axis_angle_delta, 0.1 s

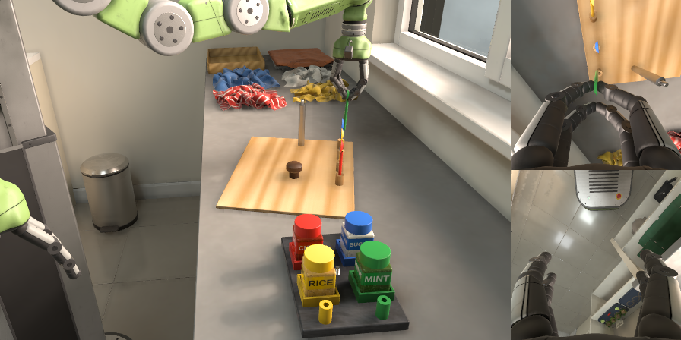R 382 -67 138, 0 0 -100, 0 100 0, 126, tips 18 -74 147, 18 74 147, -18 74 147, -18 -74 147. L 221 803 167, 0 0 -100, -86 -50 0, 0, tips 18 7 146, 18 -8 147, -18 -4 146, -18 5 146. Base. Camera 900 -95 508, -68 57 -46, 65 76 -2

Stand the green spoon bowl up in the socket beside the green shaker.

right position: 0.1 0.0 0.0
left position: 4.8 -2.3 1.4; rotation: -0.03 -0.02 -1.00 10.1; thumb: 0.0 -2.5 -1.6; index: 0.0 3.7 -2.5; middle: 0.0 3.3 -2.5; ring: 0.0 -3.4 -2.4
base: 0.0 0.0 0.0
